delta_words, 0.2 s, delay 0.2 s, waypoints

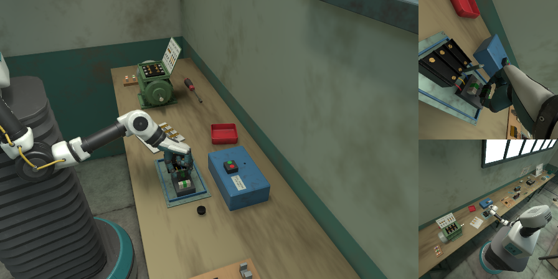R -98 678 721, 13 93 -35, 94 -1 33, 18, tips 15 23 124, 15 70 125, 6 44 65, -9 40 58, -21 39 53. Base. Camera 747, -1 60 80, 100 1 0

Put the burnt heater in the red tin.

R left 2 up 22 near 1 cw 1 close 15t504538485i507463484m500500498r500501499l500501499 B500500500
